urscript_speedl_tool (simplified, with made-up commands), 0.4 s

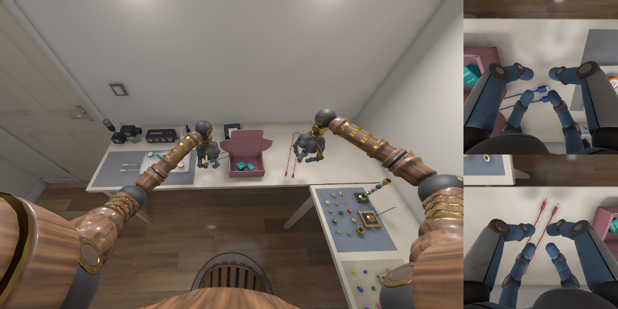R 399 759 556, 0 100 0, -73 0 69, 35, tips 0 -28 179, 27 0 179, 0 27 179, -27 0 179. L -131 836 573, 0 100 0, -68 0 -73, 46, tips 0 33 178, 31 0 178, 0 -32 177, -32 0 178. Base. Camera 943, 0 80 60, 100 0 0

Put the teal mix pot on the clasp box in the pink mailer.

right: speedl(in_tool([0.000, 0.000, 0.000, 0.00, 0.00, 0.00]), a=5)
right: rq_move(209)
right: set_thumb([0.000, 0.000, 0.000])
right: set_index([0.000, 0.000, 0.000])
right: set_middle([0.000, 0.000, 0.000])
right: set_ring([0.000, 0.000, 0.000])
left: speedl(in_tool([-0.213, 0.107, 0.007, 0.00, 0.00, 0.00]), a=5)
left: rq_move(190)
left: set_thumb([0.000, 0.000, 0.000])
left: set_index([0.000, 0.000, 0.000])
left: set_middle([0.000, 0.000, 0.000])
left: set_ring([0.000, 0.000, 0.000])
set_base([0.000, 0.000, 0.000])
